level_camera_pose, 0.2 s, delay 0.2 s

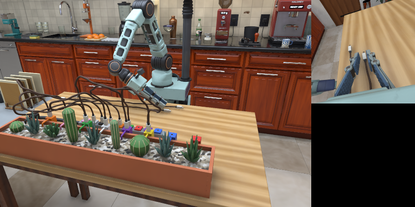R 20 464 1005, 79 57 -23, -28 0 -96, 23. Base. Camera 508, -1 42 91, 100 2 0
R505616501579557477472500404023 B500500500

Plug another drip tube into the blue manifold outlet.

R507620501578557476471500404023
